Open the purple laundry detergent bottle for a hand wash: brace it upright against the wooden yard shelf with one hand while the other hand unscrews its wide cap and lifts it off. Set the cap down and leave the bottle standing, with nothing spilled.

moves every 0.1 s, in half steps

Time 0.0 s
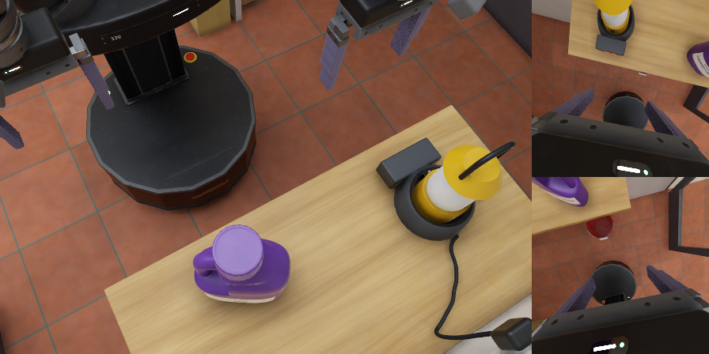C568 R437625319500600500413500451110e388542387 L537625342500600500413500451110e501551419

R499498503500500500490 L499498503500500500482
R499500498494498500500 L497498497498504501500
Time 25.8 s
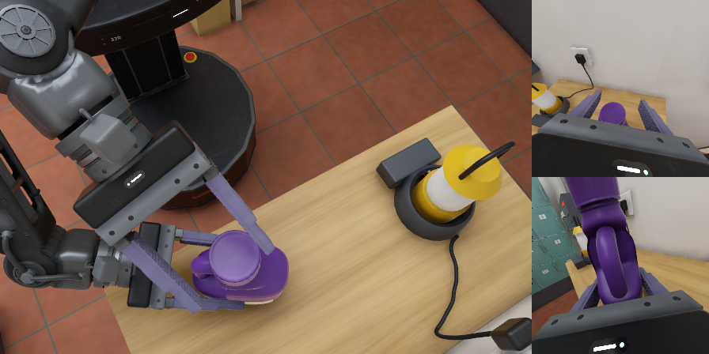C568 R496656273597525494493503400073e407580335 L494609267559556442422522441080e477572386

L513520521475500508500
L512526519473500506500
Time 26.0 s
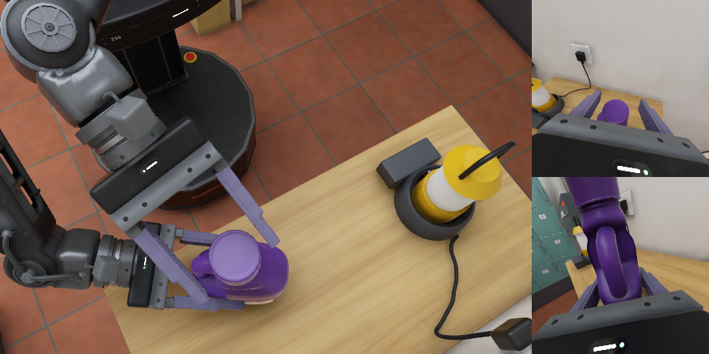C568 R496656273597525494493503400073e407580335 L495611268558553438422516440080e480567391

L509528516475500506500
L505528511479500506500
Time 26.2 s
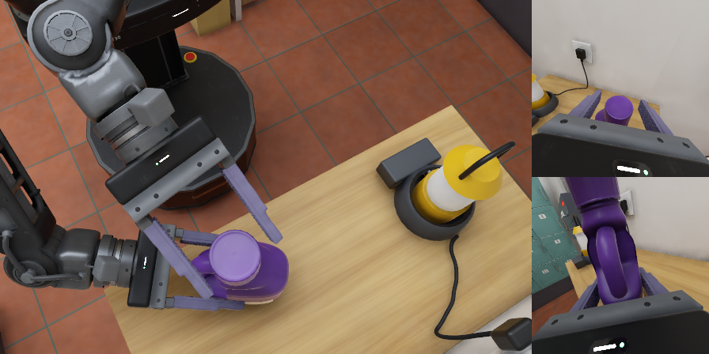C568 R496656273597525494493502400073e407580335 L497615270557547432422506438080e482563394

L502526508481500508484
L500520506
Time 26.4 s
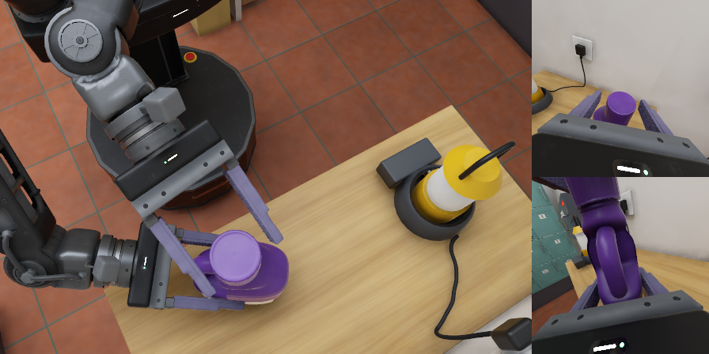C568 R496656273596526494493503400073e407580335 L497618271556544430421500438080e482562396

L501514504496500501500
L501506502
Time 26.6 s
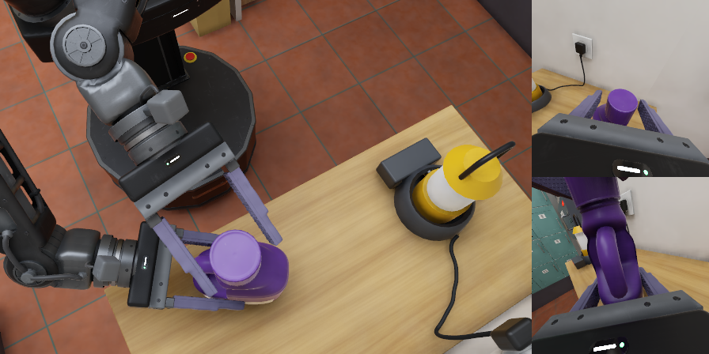C568 R496656273596526494493502400073e407580335 L497620270556544429421500438074e482562396

hold
hold
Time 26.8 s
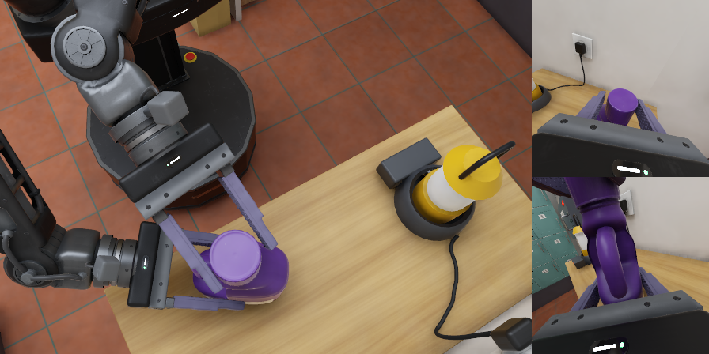C568 R496656273596526494493503400073e407580335 L497620270556544429421500438064e482562396

L499498504500500500460
L501498504500500500460
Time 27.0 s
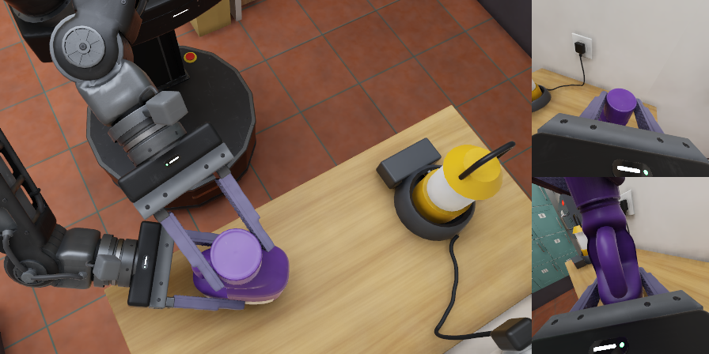C568 R496657274596525494493502400073e407580335 L496620270555544429421500438057e482562396

L503498503500500500460
L503498503500500500490
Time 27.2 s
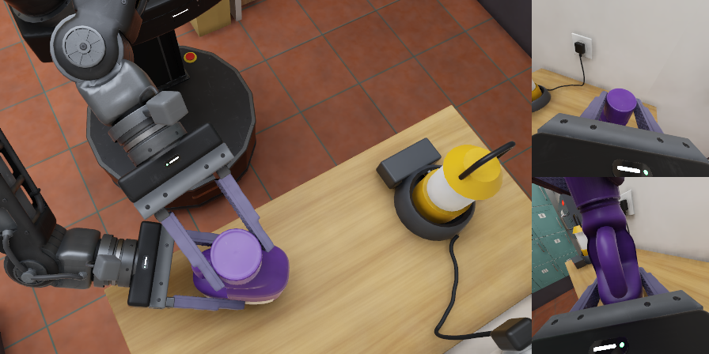C568 R496656274596526494493502400073e407580335 L496620270555544429421500438057e482562396

L501496504500500500490
L501490504500500500490
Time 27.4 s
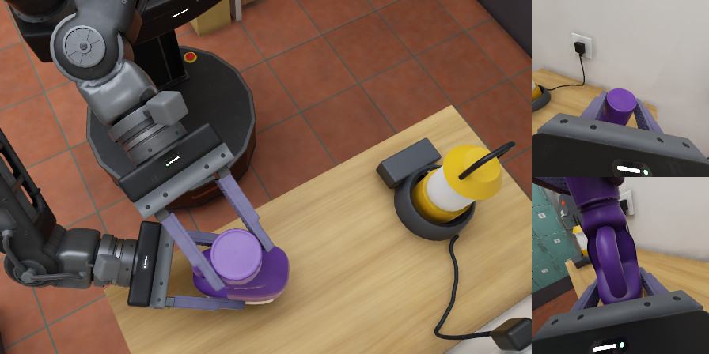C568 R496656274596526494493502400073e407580335 L496620270555544429421500438057e482562396

L501488504
hold
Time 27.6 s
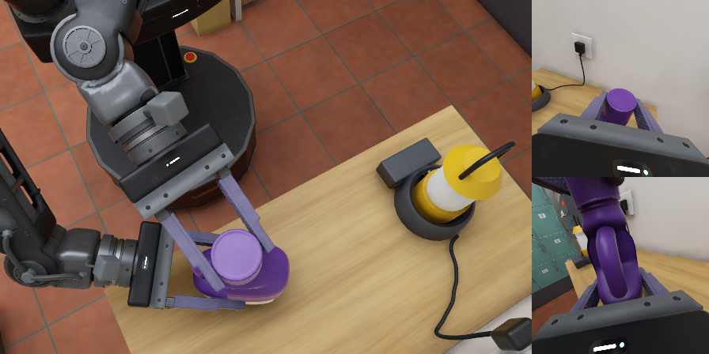C568 R496656273596526494493502400073e407580335 L497620270555544429421500438057e482562396

hold
hold
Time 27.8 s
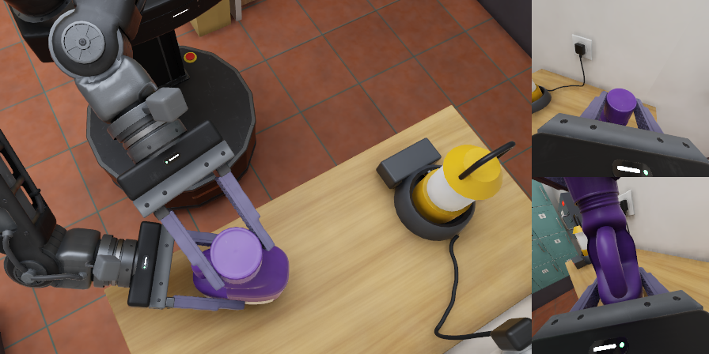C568 R496656274597525494493502400073e407580335 L497618270555544429421500438057e483562396

hold
hold
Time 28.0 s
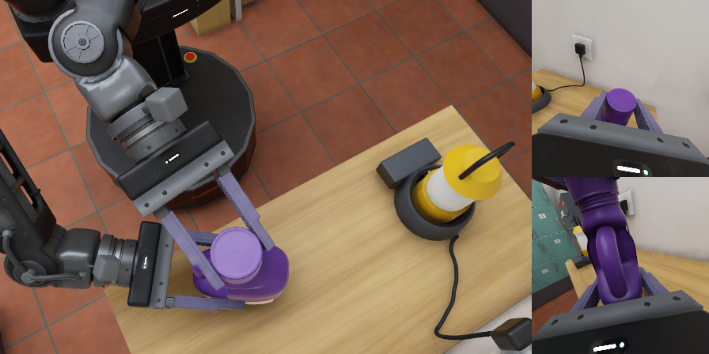C568 R496656274597525494493502400073e407580335 L497618270555544429421500438057e483562396

L501490504
L501482504
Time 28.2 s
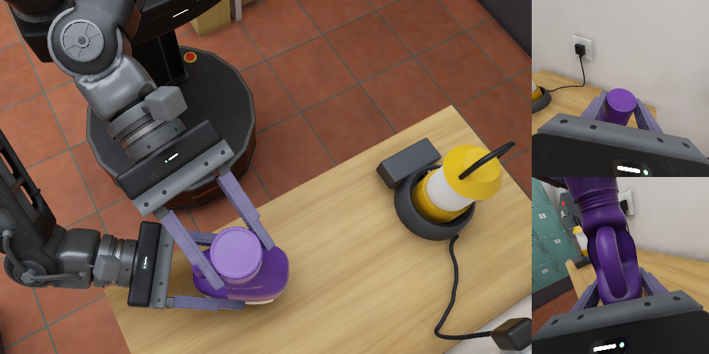C568 R496656274597525494493502400073e407580335 L497618270555544429421500438057e483562396

L501472504
L501466504
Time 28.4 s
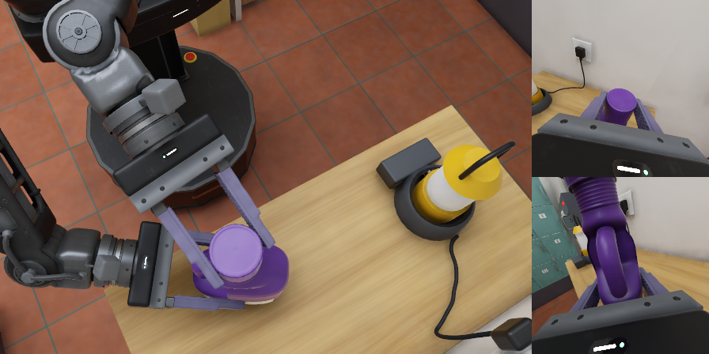C568 R496656274597525494493502400073e407580335 L497614270555544429421500438057e483561397

L501464504
L501466502
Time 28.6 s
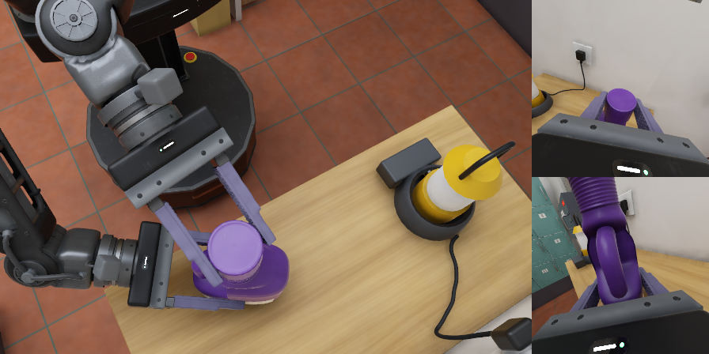C568 R496656274597525494493502400073e407580335 L497610271555544429421500438057e483560398

L501472502
L499482503
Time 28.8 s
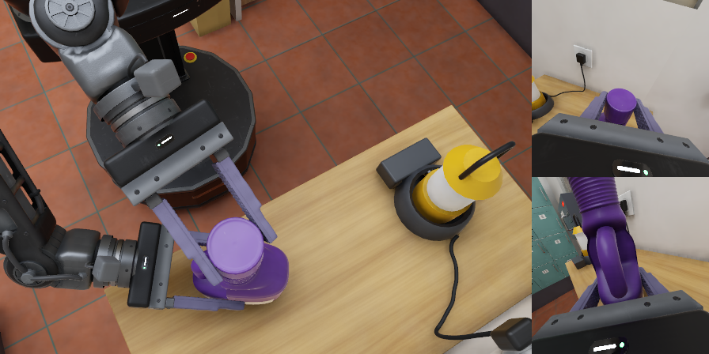C568 R496656273597525494493503400073e407580335 L497608270555544429421500438057e483560398

L501490504
hold
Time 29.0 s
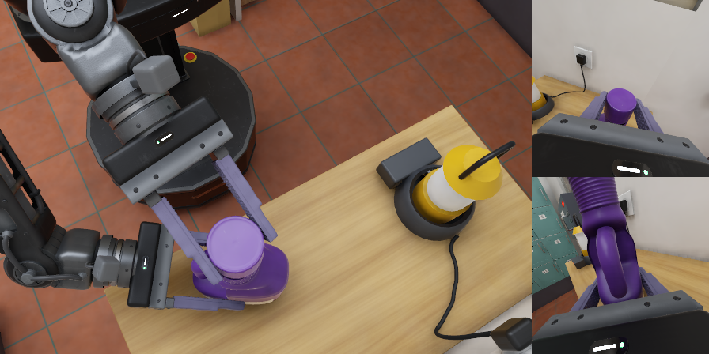C568 R496656273597525494493503400073e407580335 L497607270555544429421500438057e483560398

hold
L499498503
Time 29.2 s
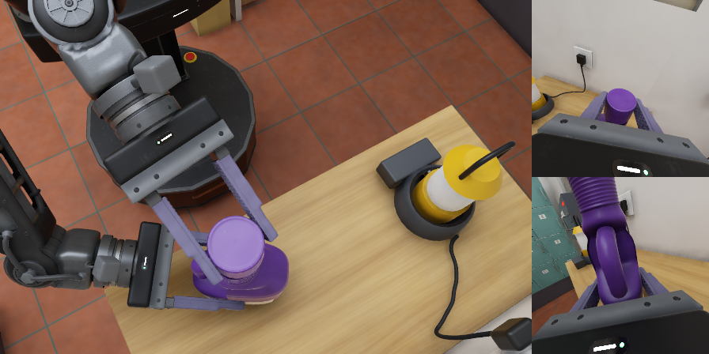C568 R496656273597525494493502400073e407580335 L497607271555544429421500438057e483560398

R499498503502500499527 L501498504
L509498510
